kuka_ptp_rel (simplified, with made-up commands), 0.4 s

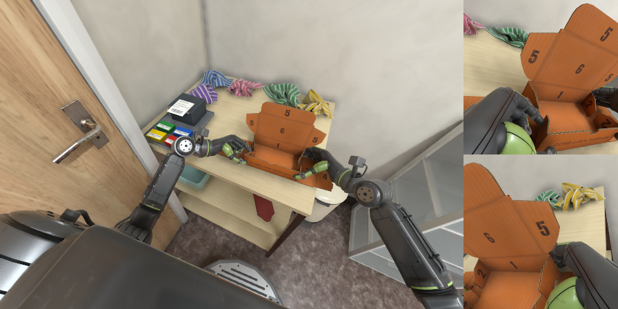R joints 22 34 -33 100 62 -36 47, 519 -65 837, 3 87 -50, 100 -3 0, 96, tips 15 -20 118, 21 107 122, 5 105 126, -12 111 119, -28 107 100. L joints 8 17 -1 103 69 -63 20, 479 112 834, -5 -88 -48, -100 6 -1, 19, tips 16 -23 124, 16 -70 124, 6 -43 73, -10 -40 65, -21 -39 59. Torso joints 372. Base. Camera 93 26 1335, 59 22 -78, 35 -94 0

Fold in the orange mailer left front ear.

L: PTP_REL {A1 -0.19, A2 -1.22, A3 -1.51, A4 0.96, A5 -2.19, A6 0.82, A7 1.38}
L: GRIP(1.3)
L: SET_thumb({thumb_x 0.3, thumb_y -6.3, thumb_z -1.4})
L: SET_index({index_x -0.2, index_y 5.2, index_z -0.5})
L: SET_middle({middle_x 1.1, middle_y 0.1, middle_z -2.7})
L: SET_ring({ring_x 0.1, ring_y 0.1, ring_z -2.5})
L: SET_little({little_x 0.7, little_y -1.1, little_z -2.4})
